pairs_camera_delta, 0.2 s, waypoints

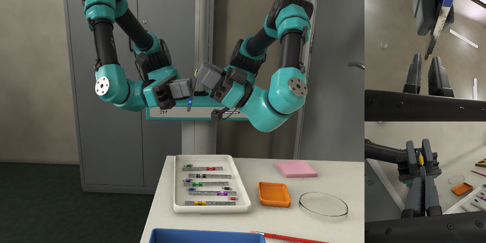R 12 -86 803, 84 -7 -54, -46 44 -77, 6. L 52 -121 764, -85 -51 -8, -24 52 -82, 15. Camera 347, 0 -96 -29

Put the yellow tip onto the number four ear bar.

R: position x=+0 y=+0 z=+0 grip=-5 | L: position x=-1 y=-1 z=-1 rotation rx=-1.0 ry=+1.2 rz=-2.2
